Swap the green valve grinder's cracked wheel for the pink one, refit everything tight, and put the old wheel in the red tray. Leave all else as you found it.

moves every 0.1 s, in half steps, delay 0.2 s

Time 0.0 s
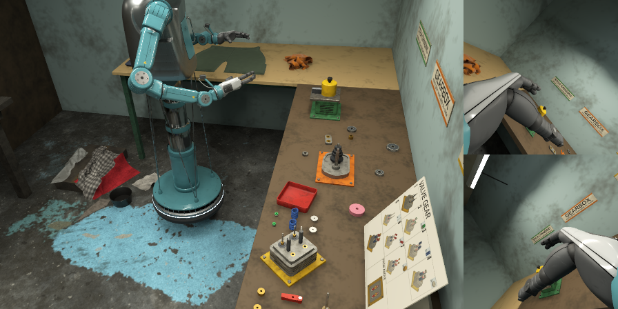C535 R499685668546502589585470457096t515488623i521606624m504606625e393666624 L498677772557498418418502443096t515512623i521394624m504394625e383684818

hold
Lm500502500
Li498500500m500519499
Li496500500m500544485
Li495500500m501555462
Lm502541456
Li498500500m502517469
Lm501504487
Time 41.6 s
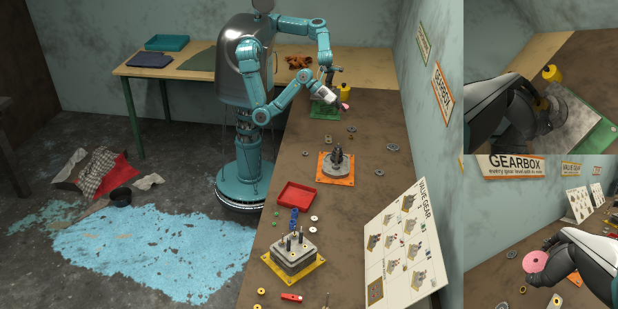C535 R613721649569571514519501402034t515513624i514579625m506545562e523739670 L615731725500600500456500410017t516475607i517431608m506455563e604669772

L503500501499618498500t501501500i500498500m500501504e528466573
L502500499500618500500m500501506
L500500500500618500500m500500506
L500500500500618500500m500500506
L500500500500618500500m500500505
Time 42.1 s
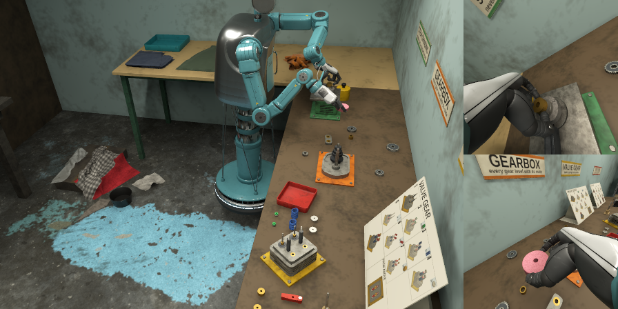C535 R613721649569571514520501402034t515513624i514579625m506545562e523739670 L616731725500600499400500502021t516478606i517429608m506456568e611664793

L500500500500616500500m500501504e504486597
L500500500500614500500
L502500499500598500500
Rt502519497 L503500501498580501500m500500501e494476531
L503498498499570503500
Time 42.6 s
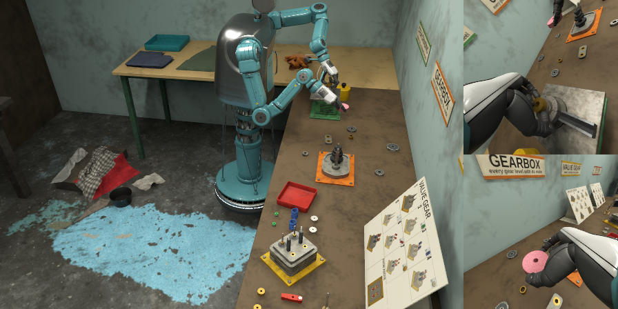C535 R613721649569571514520501402034t515513624i514579625m506545562e524739670 L616732725501600500442500581020t516478606i517429608m506457574e612661813

L503498498500568500500
L502500496499564498500
L502500499499562498500e506554508
L499500498500564500500e506584505
L499500498501578502500e503604486
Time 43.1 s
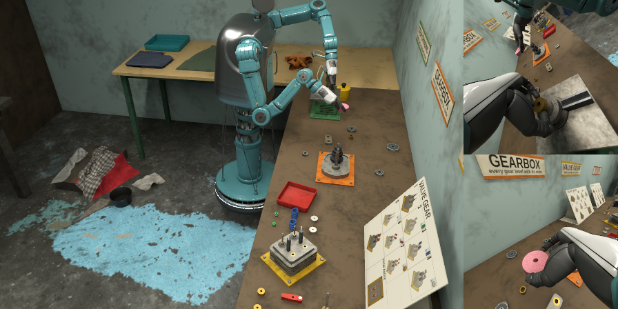C535 R613721649569571514519501402034t515513624i514579625m506545562e523739670 L616731725501600500500500600020t516478606i517429608m506457574e612657816

L500500500500596500500
L498502501500608500500
L497500499499616498500
L496500498500620500500
L497500499502620499500e476486371
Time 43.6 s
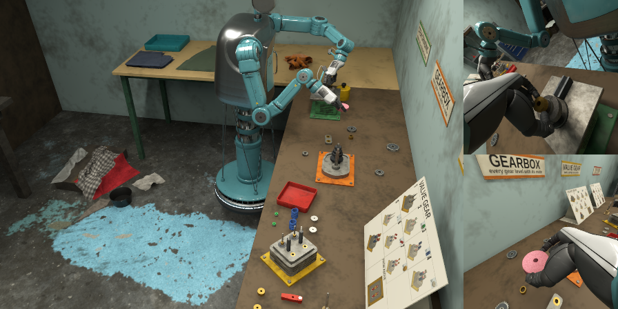C535 R613721649569571514519501402034t515513624i514579625m506545562e523739670 L616731725500600500571500570020t516478606i517429608m506457574e612677808

L498500501502618496500
L500498500501618494500
L500500500502620496500
L501500502502620496500e455478414
L501498502502620496500e467468445
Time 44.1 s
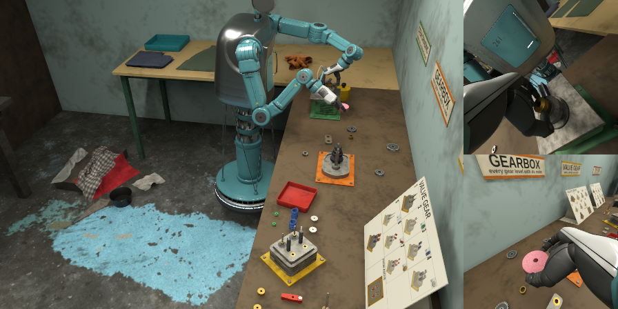C535 R613721649569571514519501402034t515513624i514579625m506545562e523739670 L615731724499600498592501461020t516478606i517429608m506457574e603676772

L504498502501620494500
L501500502501590497500
L501500502502542499500
L503500501502510499500
hold
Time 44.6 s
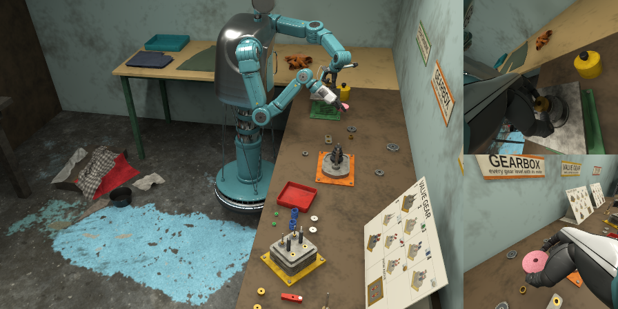C535 R613721649569571514519501402034t515513624i514579625m506545562e523739670 L615731725500600499535500406020t516478606i517429608m506457574e599671765

hold
L500500500499498498500t501497500i500504500
L500500500499496498500t501495500i500505500
L501500502500494500500i501505500
L500500500500492500500i501505500
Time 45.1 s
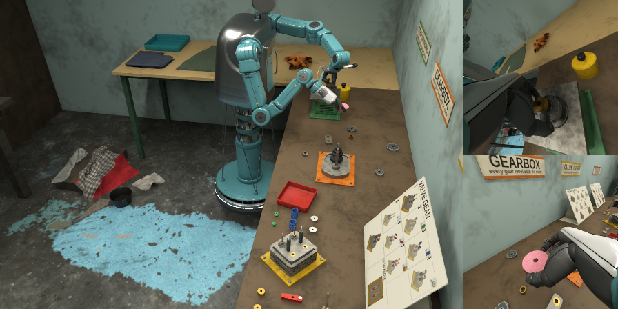C535 R613721649569571514519501402034t515513624i514579625m506545562e523739670 L615731725500600500534500406018t517476606i517431608m506457574e599671765

L500500500500490500500t500501499i500502499
L500500500500478500500t500498499i500504498m500500498
L500500500498442501500t500494497i501507496m500500497
L501500497498406501500t501493498i501508497m500500497e508512512
L502500499498386501500t501492498i501509497m500500497
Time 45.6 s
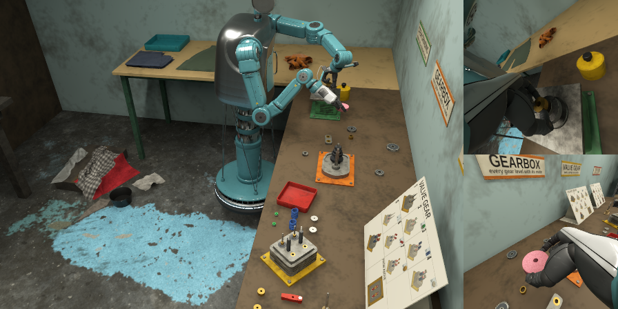C535 R613721649569571514519501402034t515513624i514579625m506545562e523739670 L615731725501600500547499412014t517474606i517434608m506457573e599671765

L502500499500382500500m500500497
L502500499501382502500m500500497e544510589
L502500499499382503500t501492497m500500497
L500500500498382501500
L501500502498382501500i502509496m500500497e531500629
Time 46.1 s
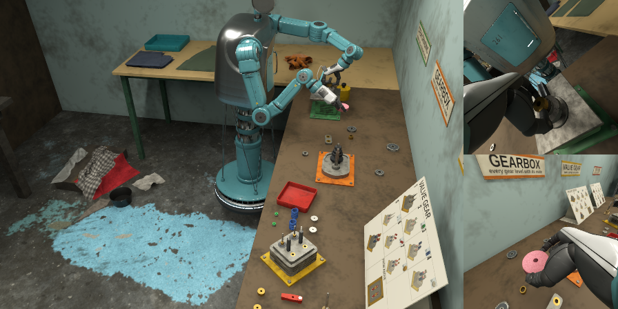C535 R613721649569571514520501402034t515513624i514579625m506545562e523739670 L616731725501600500600499494013t517473606i517434608m506457568e606675777

L501500502498382501500
L500500500498384501500m500500497e510478612
L498500501498394501500
L498500501498408501500
L498500501498416501500m500499499e496442539
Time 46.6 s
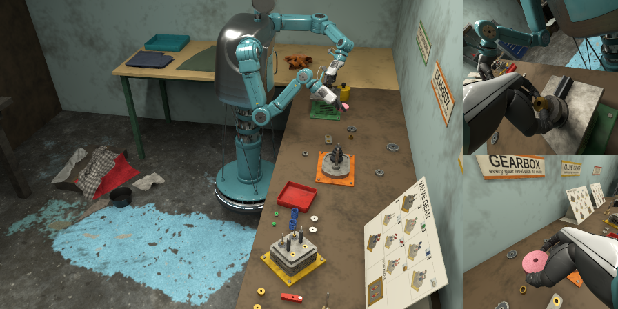C535 R613721649569571514520501402034t515513624i514579625m506545562e523739670 L616731725501600500555499583013t517473606i518434608m506456564e613673808

L498500501498424501500
L497500499498430501500e496456508
L497502499498432501500e499502513
L496502501498424501500e501554509
L497502499500410500500e503580498
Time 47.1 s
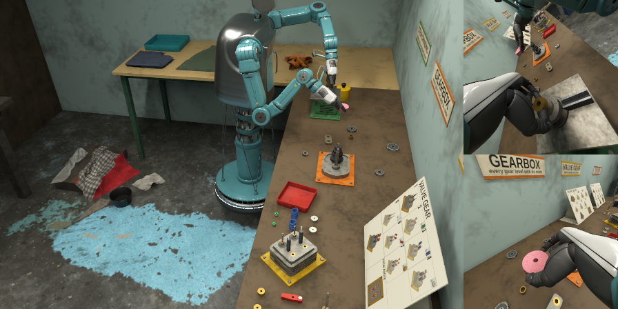C535 R613721649569571514519501402034t515513624i514579625m506545562e523739670 L616731725500600500482500598013t516473606i518434608m506456563e612661818

L499500498500398500500
L499500498500388500500
L499500498500382500500
L499500498499380498500e496514396
L499500498502380499500e488508387
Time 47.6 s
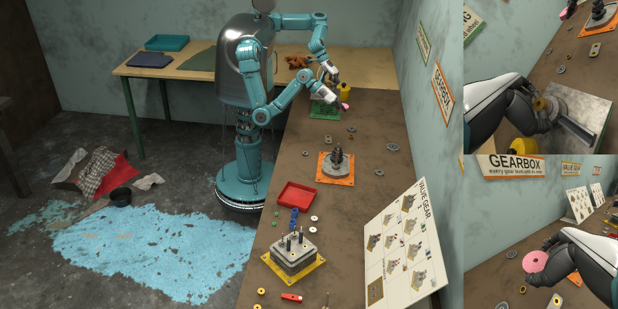C535 R613721649569571514519501402034t515513624i514579625m506545562e524739670 L616731725499600500417499556013t516473606i518434608m506456563e613673813

L499500498502380499500e481486384
Rt503519498 L499500498503380501500e476456391
L499500498502380499500t503493497e471476401
L499500498503380501500e468506418
L499500498501380502500e467504428
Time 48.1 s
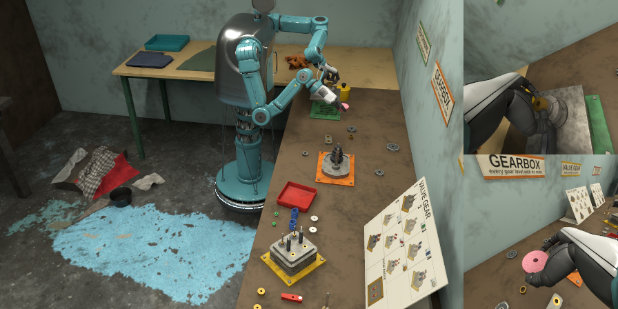C535 R613721649569571514519501402034t516513624i514579625m506545562e523739670 L616731725500600499411499455013t516473606i518434608m506456563e610671786

L499500498501398502500e472490442
L500500500503440501500
L500500500
Rt500519497
hold
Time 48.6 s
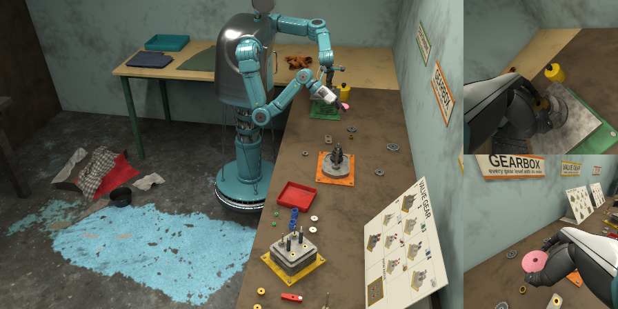C535 R613721649569571514519501402034t517513625i514579625m506545562e523739670 L615731725501600499469500405013t517473606i518434608m506456563e603670771

Lt502494498i501508497
Lt501497499i500503499
L500500500501504502500t500501500i500499500
L500500500501512502500
L501500502501520502500t499502500i500499500
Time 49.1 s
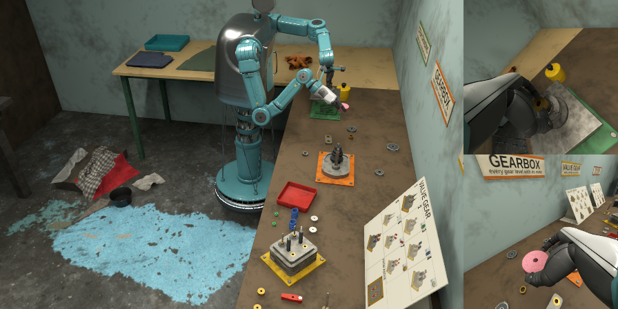C535 R613721649569571514519501402034t516513625i514579625m506545562e523739670 L615731725501600499469500405013t517473606i518433608m506456563e603670771

L501500502501552502500t499503500i500498500e513498525
L501500502501590502500t500505501i500497500e524502549
L500500500500612500500t500504500
L500500500500618500500t500501500i500498500m500501504e528468568
L500500500500618500500m500501507
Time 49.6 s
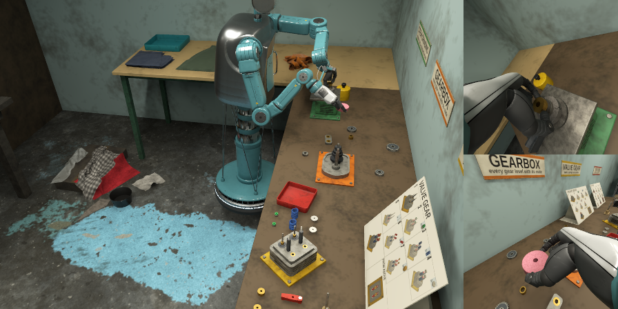C535 R613721649569571514520501402034t516513625i514579625m506545562e523739670 L616731725500600499421500438021t517478607i518430608m506456563e607669780

L500500500500618500500i499499500m500501507
L501500502500618500500m500500506
L500500500500616500500m500500504
L500500500500616500500m500500503e504486597
L500500500500616500500
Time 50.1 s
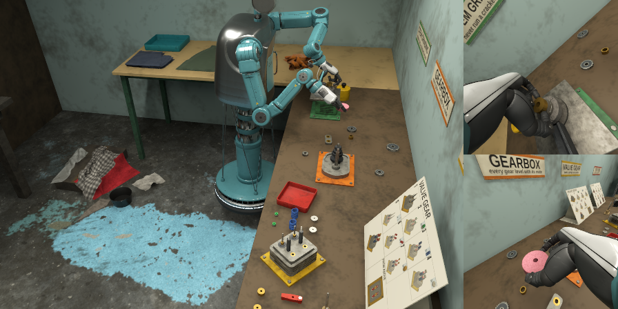C535 R613721649569571514520501402034t516513625i514579625m506545562e524739670 L616731725500600500404500529020t517478607i517428608m506457572e612663798

L500500500500602500500
L502500499501584502500
L503500498499572503500e495470511
L503500498498568501500
L503498498499564498500
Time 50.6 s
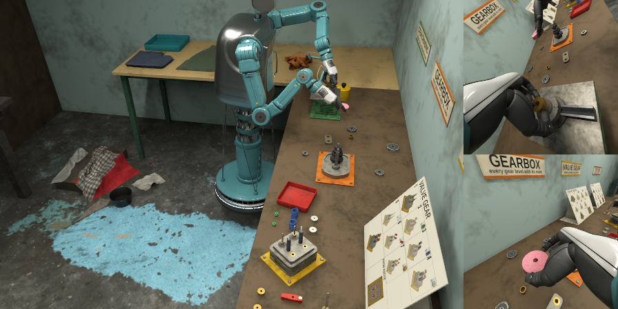C535 R613721649569571514519501402034t516513625i514579625m506545562e523739670 L616731725500600501470499595020t517478607i517428608m506457574e612657816

L501498497499562498500e505542504
L499500498500564500500e506578505
L499500498500576500500e504604492
L500500500500592500500e501594463
L498502501500606500500
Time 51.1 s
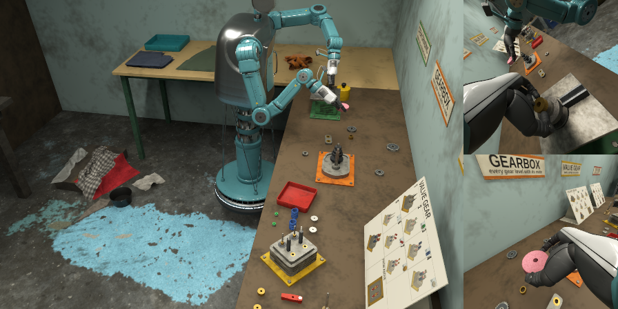C535 R613721649569571514519501402034t516513625i514579625m506545562e523739670 L616731725500600500521500598020t517478607i517428608m506457574e612664817

Rt500519497 L499500498500614500500
L496500498501618497500
L497502499501620497500e480488373
L498502501501620497500
L500498500502620496500
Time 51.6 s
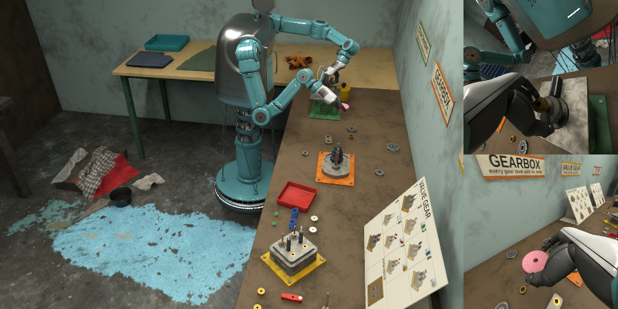C535 R613721649569571514519501402034t515513625i514579625m506545562e523739670 L616731725500600499593501538020t517478607i517428608m506457574e611679798

L498500501502620496500e452480388
L500498500502620496500
L503498501503618493500e464472437
L504498502503618493500
L505498504502598496500
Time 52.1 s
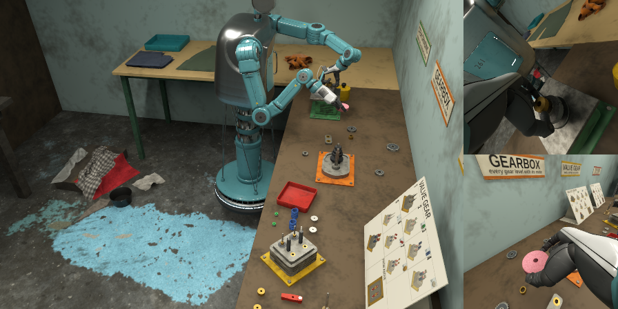C535 R613721649569571514519501402034t515513625i514579625m506545562e523739670 L615731724498600498578500437020t517478607i517428608m506457574e602674769

L501500502502554499500e499482498
L501500502
hold
hold
hold
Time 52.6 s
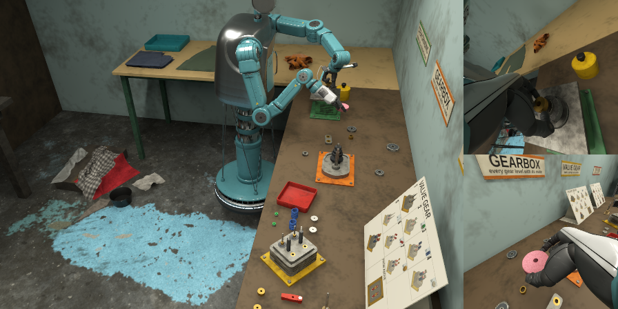C535 R613721649569571514519501402034t515513625i514579625m506545562e524739670 L615731725500600500533500406020t517478607i517428608m506457574e599669765

hold
L500502500499498498500t501495500i501505500
L499502498499496498500
L500500500500494500500i501506500
L500500500501494502500t500502500i500501500
L500500500500490500500t500499499i500503498
L500500500500478500500t500495498i501506497m500500497
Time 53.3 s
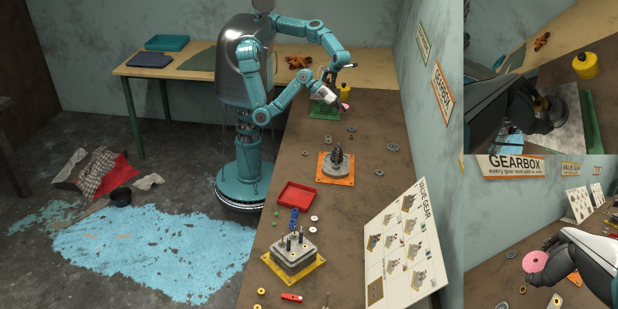C535 R613721649569571514519501402034t515513625i514579625m506545562e524739670 L615731725500600499536499407015t517474607i517432608m506457574e599670765

L502500499500442500500t500492497i501508496
L501500497500406500500m500500497
L502500499500386500500t501492498i501509497m500500497e522512536
L502500499498382501500t502492498m500500497
L502498499500382500500m500500497
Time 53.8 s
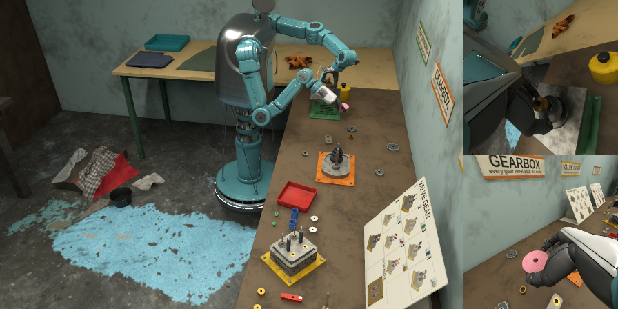C535 R613721649569571514519501402034t515513625i514579625m506545562e524739670 L615731725501600500569499428013t516474606i517434607m506457571e600673766

L502500499498382501500m500500497e547506614
L502500499498382501500m500500497
L501500502498382501500e531496629
L501500502498382501500m500499497
L500500500498384501500
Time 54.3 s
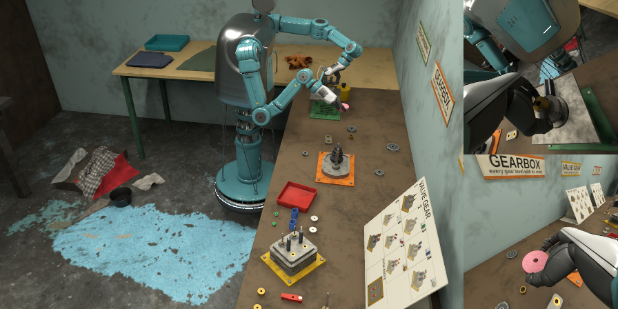C535 R613721649569571514520501402034t515513625i514579625m506545562e523739670 L616731724501600500594499535013t517473606i517434608m506457566e612674796

L498500501498396501500e501462587
L498498501498410501500e498440557
L500500500498418501500
L499500498498430501500e492422510
L499500498498438501500
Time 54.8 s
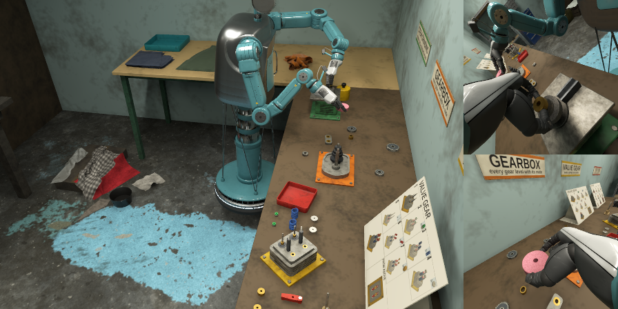C535 R613721649569571514520501402034t515513625i514579625m506545562e523739670 L616731725501600500534499594013t517473606i517434608m506456563e613666814

L497500499500444500500e491446484
L496500501501444502500e499498503
L497502499501432502500e509556516
L500500500500416500500e511576505
L500498500499404498500
